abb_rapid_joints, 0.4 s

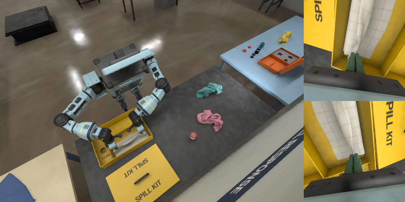R joints 116 65 -95 112 77 -75 -40, 509 -337 896, 24 0 -97, 97 -1 24, 2. L joints 126 -7 -107 79 88 -73 -4, 507 -107 895, 24 1 -97, -97 1 -24, 2. Torso joints 403. Base. Camera 903 -181 1973, -48 24 -85, 53 85 -6
T_ROB_R: MoveAbsJ [115.9,65.1,-95.2,112.4,76.7,-75.4,-40.3], vmax, fine, tool0;
T_ROB_R: g_MoveTo 2.3;
T_ROB_L: MoveAbsJ [125.5,-7.1,-107.2,78.5,87.7,-73.1,-3.6], vmax, fine, tool0;
T_ROB_L: g_MoveTo 2.2;
Set_torso [403.4];
Set_base [0.0,0.0,0.0];

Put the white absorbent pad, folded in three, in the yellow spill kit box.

T_ROB_R: MoveAbsJ [110.8,71.1,-98.7,122.4,69.0,-70.9,-34.2], vmax, fine, tool0;
T_ROB_R: g_MoveTo 3.6;
T_ROB_L: MoveAbsJ [123.0,-7.6,-111.1,88.3,82.3,-70.3,8.4], vmax, fine, tool0;
T_ROB_L: g_MoveTo 3.5;
Set_torso [402.0];
Set_base [0.0,0.1,0.0];
